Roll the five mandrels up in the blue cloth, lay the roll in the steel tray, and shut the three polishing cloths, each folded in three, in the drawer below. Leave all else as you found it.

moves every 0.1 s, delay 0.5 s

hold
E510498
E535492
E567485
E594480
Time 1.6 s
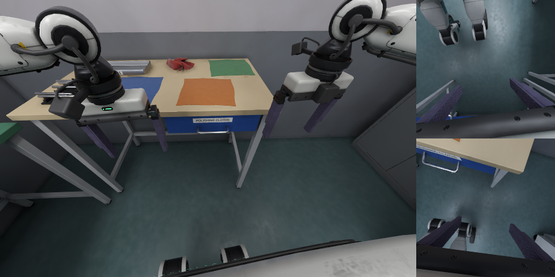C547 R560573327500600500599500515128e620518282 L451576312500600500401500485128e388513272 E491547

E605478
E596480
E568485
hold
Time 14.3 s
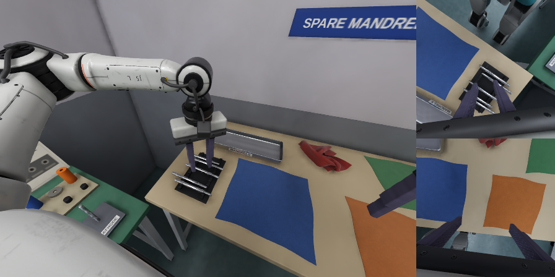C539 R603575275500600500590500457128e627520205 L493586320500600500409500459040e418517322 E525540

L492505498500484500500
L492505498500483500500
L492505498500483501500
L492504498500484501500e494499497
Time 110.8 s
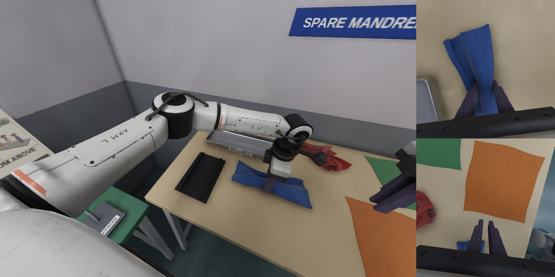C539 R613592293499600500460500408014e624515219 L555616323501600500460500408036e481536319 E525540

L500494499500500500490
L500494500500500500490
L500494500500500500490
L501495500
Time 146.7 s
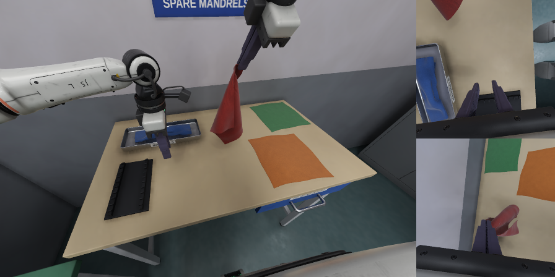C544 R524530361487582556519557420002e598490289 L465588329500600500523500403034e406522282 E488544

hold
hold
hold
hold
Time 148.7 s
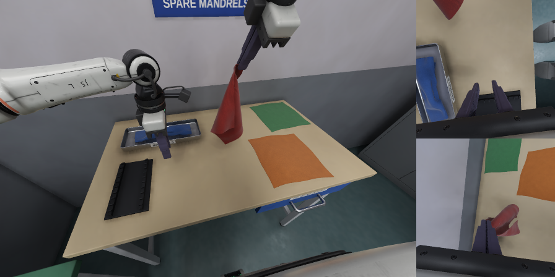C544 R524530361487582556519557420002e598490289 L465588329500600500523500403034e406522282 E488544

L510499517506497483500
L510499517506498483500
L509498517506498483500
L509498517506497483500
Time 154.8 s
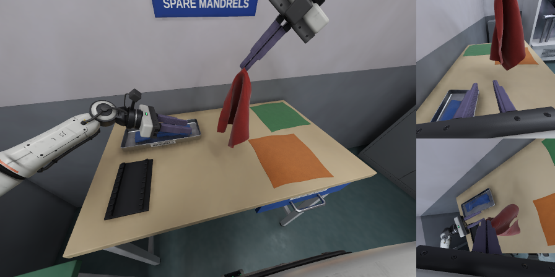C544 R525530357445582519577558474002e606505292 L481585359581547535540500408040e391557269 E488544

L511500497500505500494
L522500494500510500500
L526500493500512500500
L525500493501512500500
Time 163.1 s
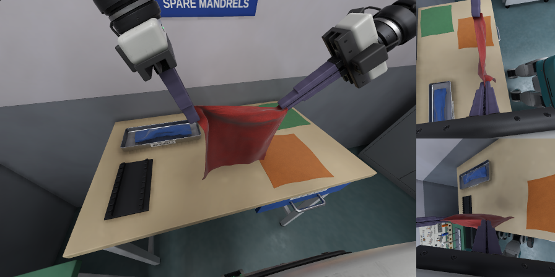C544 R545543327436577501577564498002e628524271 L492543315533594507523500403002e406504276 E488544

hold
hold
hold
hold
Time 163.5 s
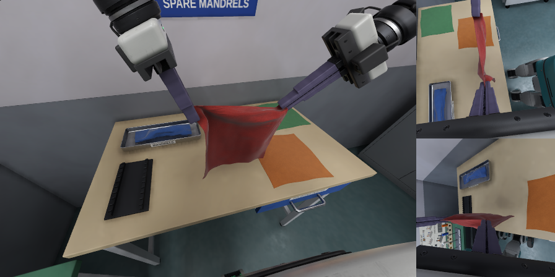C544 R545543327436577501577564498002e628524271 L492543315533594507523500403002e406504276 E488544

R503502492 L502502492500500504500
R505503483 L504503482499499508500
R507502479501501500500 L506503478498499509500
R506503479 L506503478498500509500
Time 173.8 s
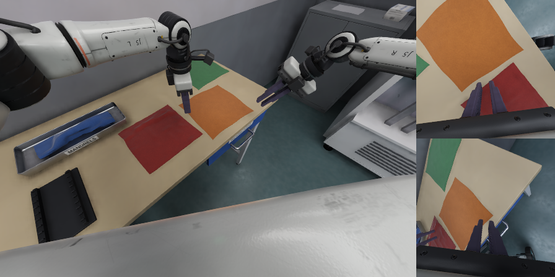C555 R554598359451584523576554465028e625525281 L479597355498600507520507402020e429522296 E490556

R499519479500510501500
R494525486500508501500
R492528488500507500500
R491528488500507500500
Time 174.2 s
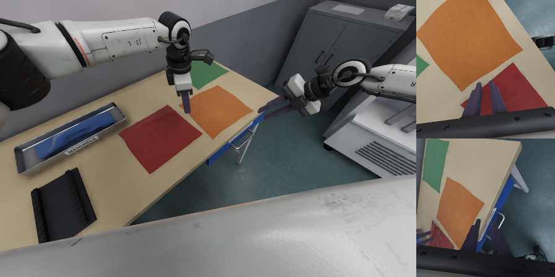C555 R556603347453582532568557454028e632529267 L479597355498600507520507402020e430522296 E490556

R492528488500508500500
R492526490500507500500
R492523497500504500500
R492520505e492507517
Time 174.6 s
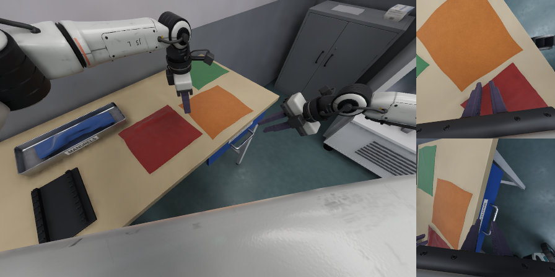C555 R554612340457582538561558446028e633531264 L479597355498600507520507402020e430522296 E490556

R492519510e490509519
R492517510
R495509506
hold
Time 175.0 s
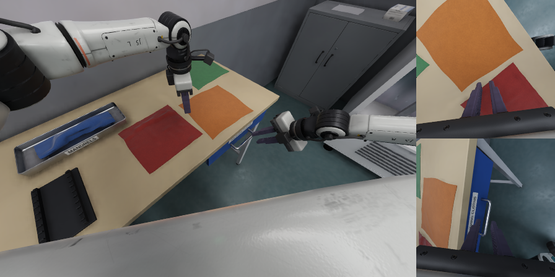C555 R550623335461582542555558440028e631533270 L479597355498600507520507402020e430522296 E490556

R500500500
hold
R499502501
R496509505
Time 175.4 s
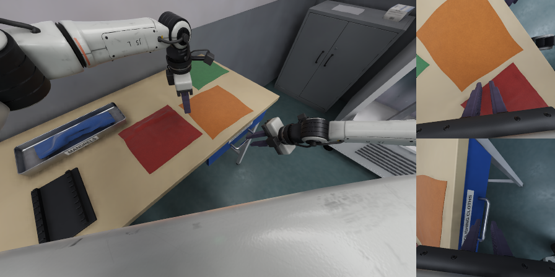C555 R547631339461582542555558440028e627536277 L479597355498600507520507402020e430522296 E490556

R493516509
R492516510500500499500
R494512507
R497506503
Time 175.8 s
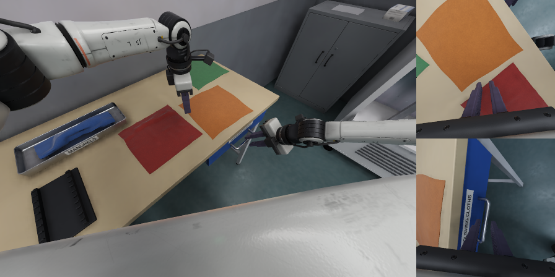C555 R546632339461582542555558440028e627537277 L479597355498600507520507402020e430522296 E490556

hold
hold
R501500500500500500472
hold
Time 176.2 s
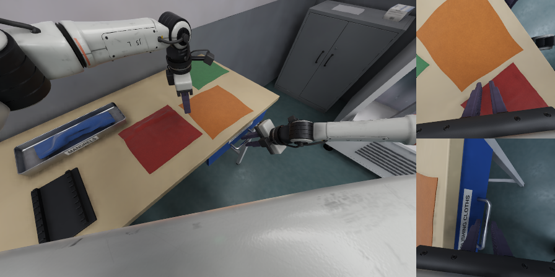C555 R543638343462582542556557440028e623540283 L479597355498600507520507402020e430522296 E490556

hold
R500500500
hold
hold
hold
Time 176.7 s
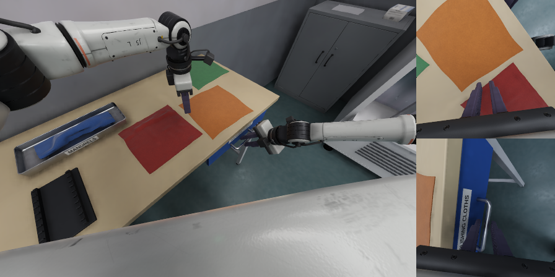C555 R543639343462582542556557440015e623540283 L479597355498600507520507402020e430522296 E490556

hold
R501500499
R502500497
R505500495
R507500492
R510500488
R514500484
R519500479
R521500477
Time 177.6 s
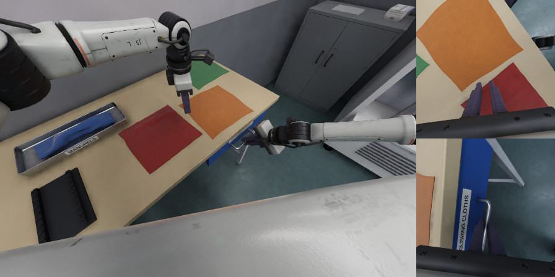C556 R544639342462582543556557440012e623540282 L479597355498600507520507402020e430522295 E490556

R519500479
R515500484
R514500485
R515500484
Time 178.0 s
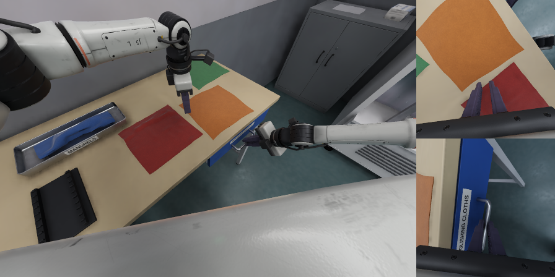C556 R546638340461581543555558440012e626540277 L479597355498600507520507402020e430522295 E490556

R515500483
R515500484
R514500484
R514500484
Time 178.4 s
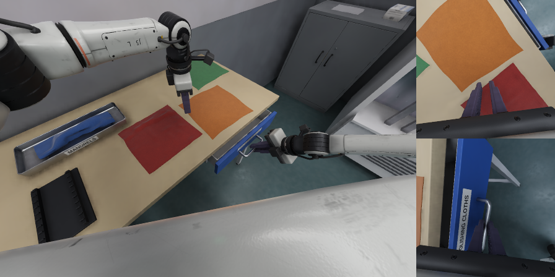C556 R553639332461582543555558440012e631538269 L479597355498600507520507402020e430522295 E490556

R515500484
R515500484499501500500
R514500484
R514500484
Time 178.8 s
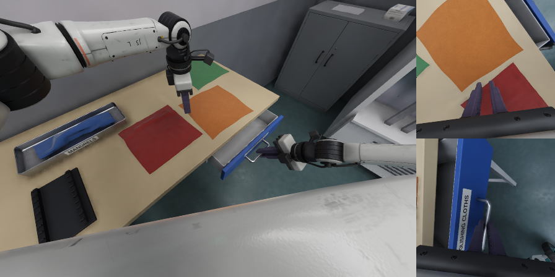C555 R559639325461582543556558440012e634536261 L479597355498600507520507402020e430522296 E490556

R514500484
R514500485
R512500486
R510500489
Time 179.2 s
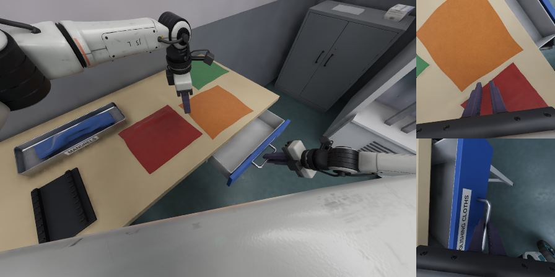C555 R566639317461582542556558440012e636534252 L479597355498600507520507402020e430522296 E490556

R506500493
hold
hold
hold
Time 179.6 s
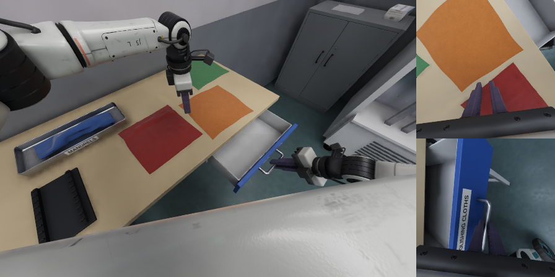C555 R571639312461582542555558440012e637531245 L479597355498600507520507402020e430522296 E490556

R502500498
R506500494
R510500489
R513500486
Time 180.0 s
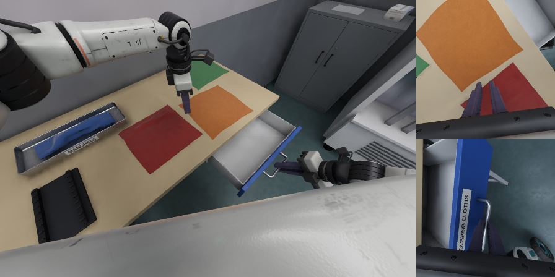C555 R573639310461582542555557440012e637530244 L479597355498600507520507402020e430522296 E490556

R514500484
R514500484
R514500484
R515500484
R515500484
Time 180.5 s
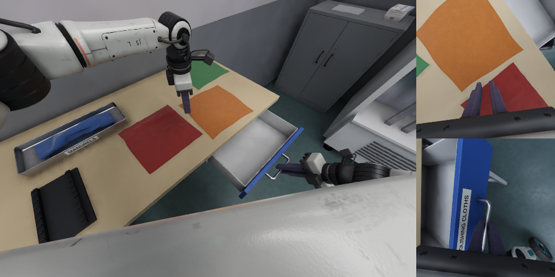C555 R577639306461582542555558440012e637527240 L479597355498600507520507402020e430522296 E490556

R514500484
R511500488
R506500494
hold
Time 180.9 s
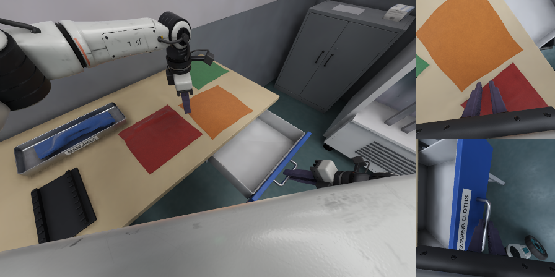C555 R582638300461582542555558440012e636522236 L479597355498600507520507402020e430522296 E490556

hold
R500500499
R502500498
R503500496
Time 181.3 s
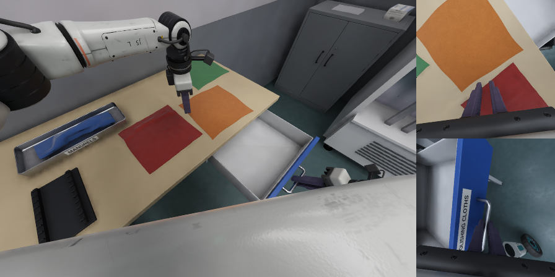C555 R587638294461582542555558440012e636518235 L479597355498600507520507402020e430522296 E490556

R504500495
R504500495
R504500495
R504500495
R505500495
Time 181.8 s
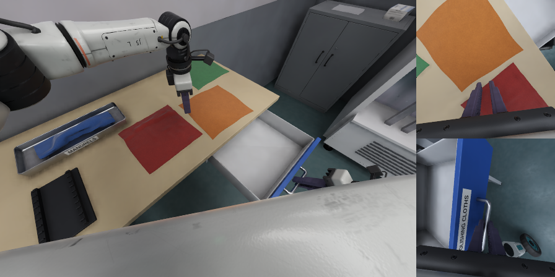C555 R588638293461582542555557440012e636518234 L479597355498600507520507402020e430522296 E490556

R505500495
R504500495
R504500495
R504500495
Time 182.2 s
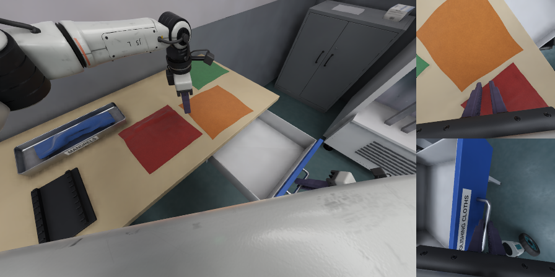C555 R590638291461582542555557440012e635517234 L479597355498600507520507402020e430522296 E490556

R504500495
R504500495
R504500495
R504500495
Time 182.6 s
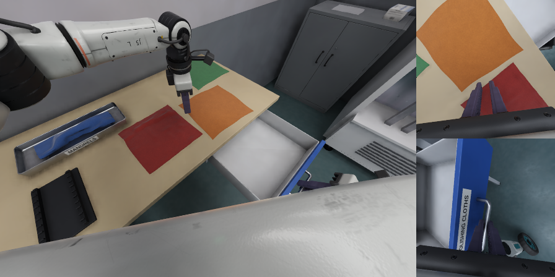C555 R591638290461582542555557440012e635516233 L479597355498600507520507402020e430522296 E490556

R504500495
R505500495
R505500494
R505500495
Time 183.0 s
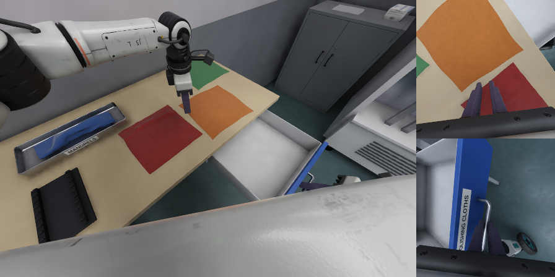C555 R593638288461582542555557440012e635515233 L479597355498600507520507402020e430522296 E490556

R504500495
R504500495
R504500495
R504500495
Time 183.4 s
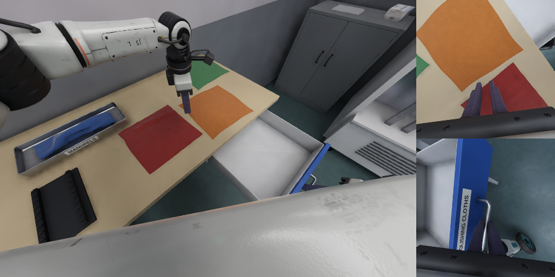C555 R595638286461582542555557440012e635514232 L479597355498600507520507402020e430522296 E490556

R505500495
R505500495
R504500495
R504500495
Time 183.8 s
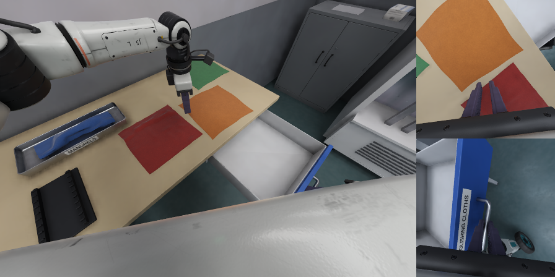C555 R597638284461582542555557440012e634513232 L479597355498600507520507402020e430522296 E490556

R504500495e499498503
R504500495
R504500495
R505500495
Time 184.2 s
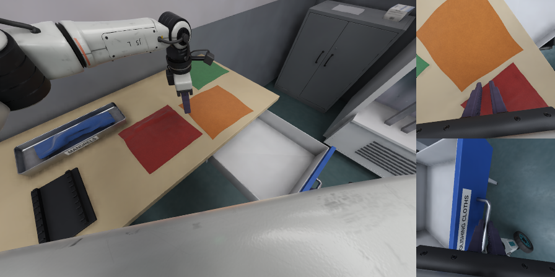C555 R598638282461582542555557440012e634512231 L479597355498600507520507402020e430522296 E490556

R505500494
R504500495
R504500495
R504500495e500498504
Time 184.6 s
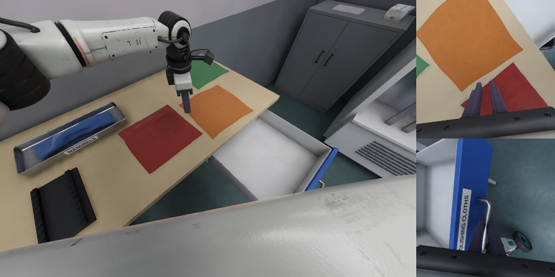C555 R600638281461582542555557440012e634511232 L479597355498600507520507402020e430522296 E490556

R504500495
R504500495
R505500495
R505500495
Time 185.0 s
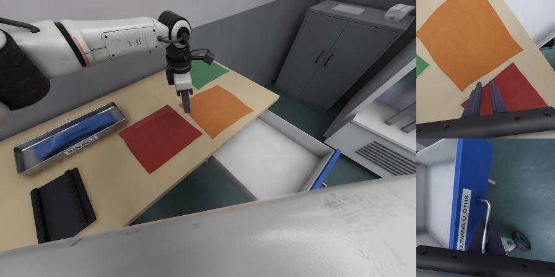C555 R602638279461582542555557440012e634510232 L479597355498600507520507402020e430522296 E490556

R504500495
hold
hold
R500500500500500500500
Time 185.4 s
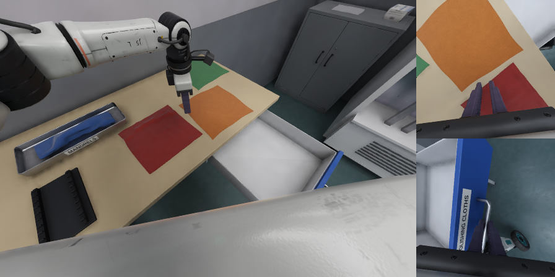C555 R603639277461582542555558440012e634510233 L479597355498600507520507402020e430522296 E490556

hold
hold
hold
R500500500
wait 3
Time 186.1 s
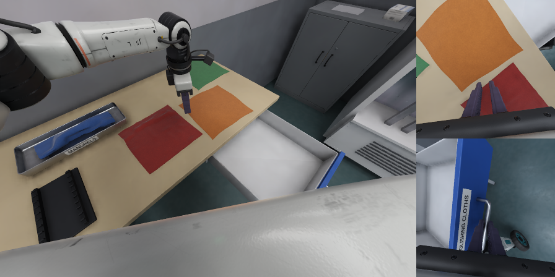C555 R604639276461582543555558440012e634510233 L479597355498600507520507402020e430522296 E490556

R500500500500500500516
hold
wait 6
R508484491498501499500
R516468483496501497522
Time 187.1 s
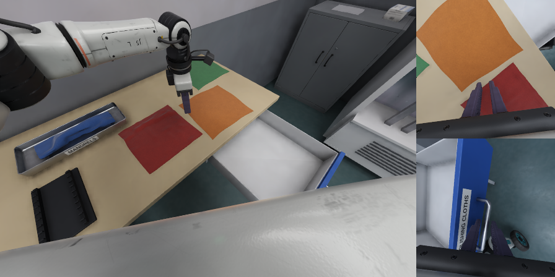C555 R604639276461582543555558440028e634510233 L479597355498600507520507402020e430522296 E490556

R511461491494500495500e479450511
R503460505494500495500e475450522
R500460511494500494500
R499461513494500494500
R494467521494500495500
R489475529495500496500 L500500500500500500530
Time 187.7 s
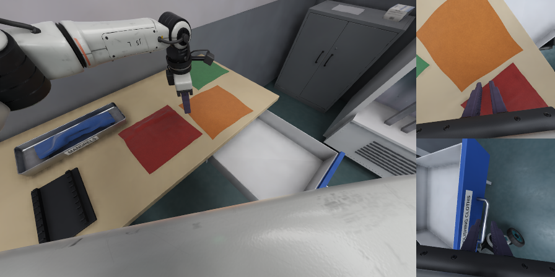C555 R608627272465586538557552436028e628495235 L479597355498600507520507402020e430522296 E490556

R489483527496500497500 L500500498500498500500
R491487521497500497500e479487517 L499499495500496500500
R492488517498500498500e490492497 L498498493499496500500
R494489517499500498500e500496483 L499498492499496499500
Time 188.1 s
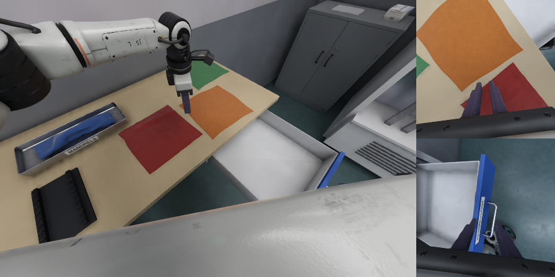C555 R608611279474592529562539432050e613475247 L479597355498600507520507402020e430522296 E490556

R497493512e503499486 L499498491499494499500
R499498505e502501495 L499497490499493500500
Re501501498 L499498494
R500500500500500500500
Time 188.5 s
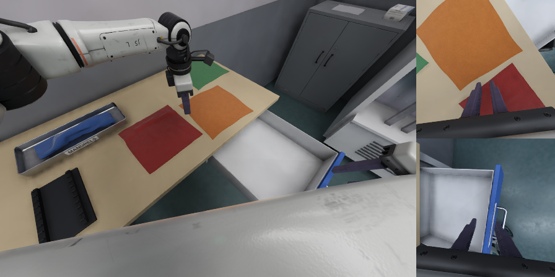C555 R603604289479595523564531430050e604469254 L479597353498600506524506403050e428521295 E490556

L500500500
R500500500
hold
R501500502
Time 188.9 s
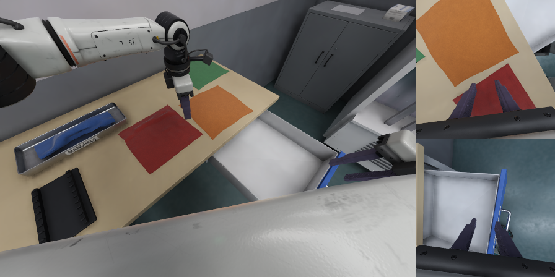C555 R602602292479595523564531429050e604468251 L478596350498600505531505405050e426520295 E490556

R502500506502502500500
R503499512505504500500
R504498517507505501500
R506497522508506501500
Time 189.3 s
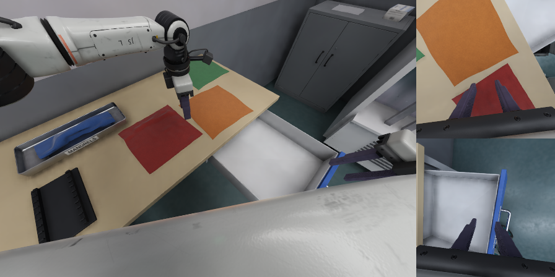C555 R602602292479595523564531429050e604468251 L478596350498600505531505405050e426520295 E490556

R508496527510508500500
R509495530511510500500
R511494532512512501500
R512494533512513502500
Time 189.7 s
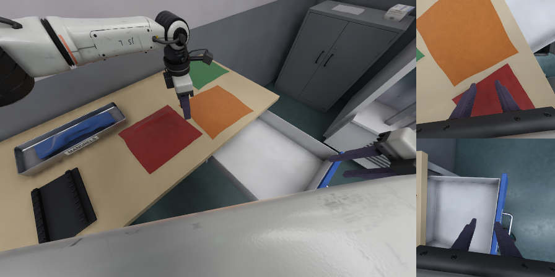C555 R604602298480593531559537428050e607470248 L478596350498600505531505405050e426520295 E490556

R511494534511514503500
R510494534510515504500
R509494533509515504500e523534484
R506495531507514505500e523537485
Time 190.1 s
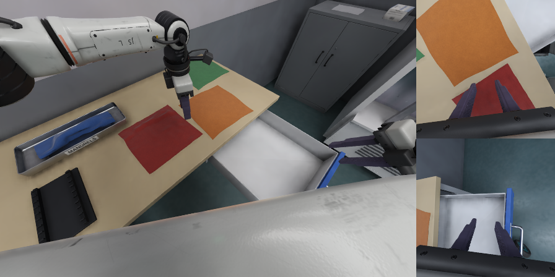C555 R608600309485587547549548427050e615476240 L478596350498600505531505405050e426520295 E490556

R500497528505513507500e520539492
R495498528503512508500e519540496
R489498527501510509500e517542501
R483498524499508508500e514540506
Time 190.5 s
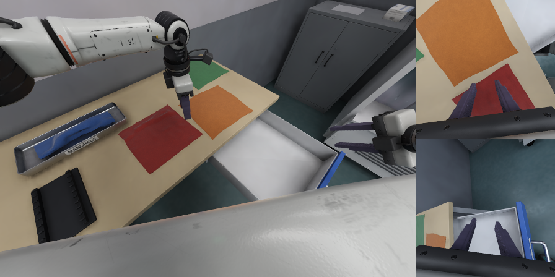C555 R613597325493578562529561427050e624488233 L478596350498600505531505405050e426520295 E490556

R482498521497504506500e510537512
R483499517495500503500e508534514
R484500513493496499500e506529517
R484499510492493497500e503525522
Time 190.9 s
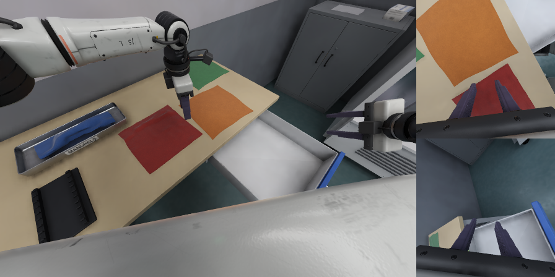C555 R611596337495574567508567426050e633506231 L478596350498600505531505405050e426520295 E490556

R482497507491490496500e502521522
R480494504491488496500e501518523
R478492501491486497500e499513524
R478489500491485497500e498508524
